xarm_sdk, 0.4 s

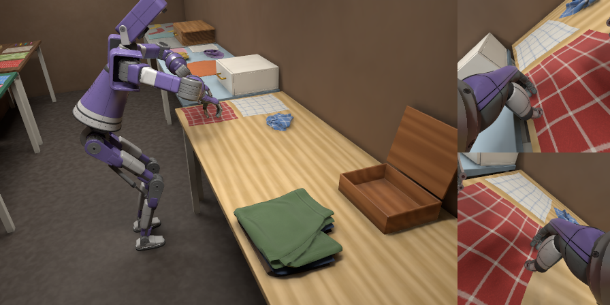R 470 -101 35, 0 0 -100, 100 0 0, 36, tips 15 21 124, 21 72 126, 4 72 126, -12 73 122. L 476 119 34, 0 0 -100, -100 0 0, 36, tips 15 -22 124, 21 -73 126, 4 -72 125, -13 -73 121. Base. Camera 44 -1892 820, 24 84 -49, 95 -30 -5
right.set_servo_cartesian([469.8, -101.0, 34.9, 179.9, -0.1, 89.7])
right.set_gripper_position(318)
right.move_thumb(15.0, 21.1, 124.5)
right.move_index(21.0, 71.9, 125.6)
right.move_middle(3.9, 72.1, 125.5)
right.move_ring(-12.4, 72.9, 121.8)
left.set_servo_cartesian([476.0, 119.4, 34.0, 179.8, 0.2, -90.2])
left.set_gripper_position(317)
left.move_thumb(14.9, -21.7, 124.1)
left.move_index(20.7, -72.7, 125.7)
left.move_middle(4.0, -72.4, 125.0)
left.move_ring(-12.7, -73.1, 121.3)
base.move(0.0, 0.0, 0.0)

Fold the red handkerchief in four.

right.set_servo_cartesian([469.5, -101.7, 32.0, 179.8, -0.2, 89.7])
right.set_gripper_position(317)
right.move_thumb(14.9, 21.2, 124.4)
right.move_index(21.0, 72.4, 125.6)
right.move_middle(3.9, 72.5, 125.6)
right.move_ring(-12.5, 72.8, 121.9)
left.set_servo_cartesian([476.1, 119.1, 31.2, 180.1, 0.1, -90.2])
left.set_gripper_position(320)
left.move_thumb(14.7, -21.3, 124.0)
left.move_index(20.7, -72.0, 125.2)
left.move_middle(4.0, -72.4, 124.5)
left.move_ring(-12.7, -73.3, 121.3)
